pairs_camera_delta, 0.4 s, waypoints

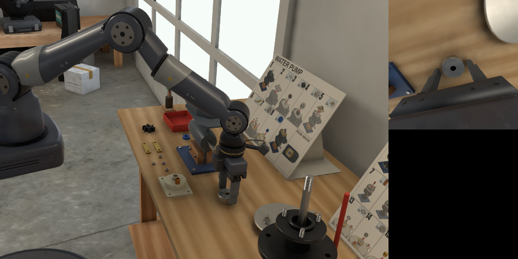R 91 170 1210, -5 90 43, 31 43 -85, 66. Base. Camera 700, 4 -90 -43

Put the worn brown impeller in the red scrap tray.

position x=-1 y=-69 z=-30 rotation rx=+0.2 ry=-3.5 rz=-1.6 | base forward=+0 left=+0 turn_left=+0.0
